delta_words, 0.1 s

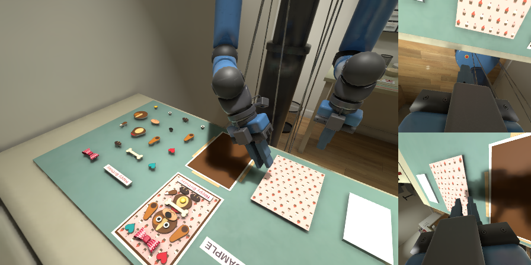R 172 365 371, 46 82 -34, -66 57 49, 16. L 367 369 451, -3 100 1, -81 -3 59, 0. Base. Camera 423, 1 59 81, 100 -1 0

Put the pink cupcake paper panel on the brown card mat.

R right 3 down 6 near 3 tipaway 0 L right 18 up 1 away 1 tipnear 1 tipright 1
